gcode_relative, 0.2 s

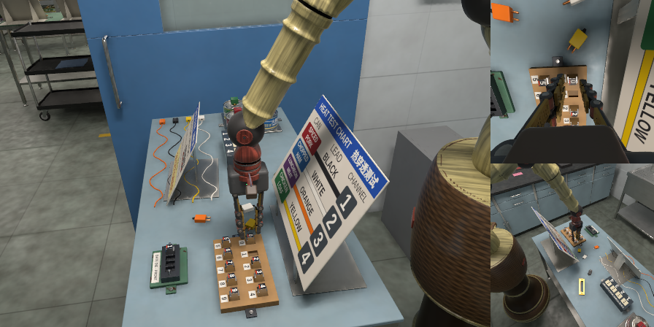R 583 207 919, 0 1 -100, -85 -53 0, 28. Base. Camera 274 881 1566, 36 -77 -52, -91 -40 -4

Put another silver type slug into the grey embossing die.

G91 G1 X-0.4 Y-0.3 Z-3.4
